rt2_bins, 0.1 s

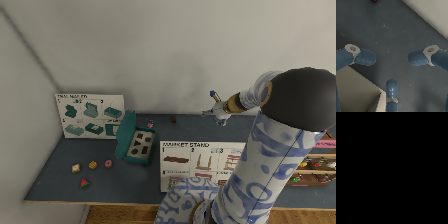R 521 -57 1029, 45 24 -86, 21 -96 -16, 47, tips 0 -31 133, 27 16 133, -27 16 133. Base. Head 2 48. Camera 19 154 1606, 67 2 -74, 4 -100 0

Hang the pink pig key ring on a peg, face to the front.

0 136 143 120 126 132 130 171 128 128 128 128 128 128 128 128 128 128 128 128 128 128
